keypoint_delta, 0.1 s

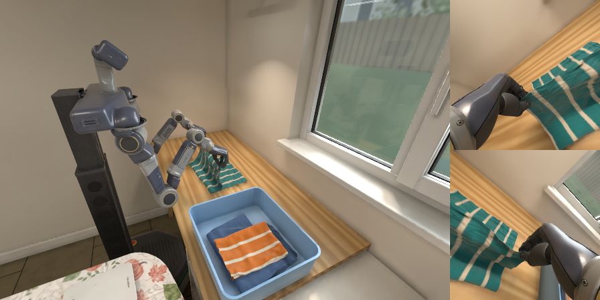R -23 583 954, 9 100 4, 90 -10 42, 0, tips 13 41 124, 20 50 126, 2 48 126, -12 47 121, -28 49 109. L -151 584 1215, 9 100 4, -90 10 -41, 0, tips 15 -43 124, 22 -51 126, 2 -46 125, -13 -47 122, -27 -49 109. Base. Camera 1542, 0 46 89, 100 0 0

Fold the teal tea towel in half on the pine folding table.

R513510506491501496491502496t507531484i499482492m503491495r500500500l500500500 L513510506491500496491502496t504473486i497518492m502508495l500500500 B500500500
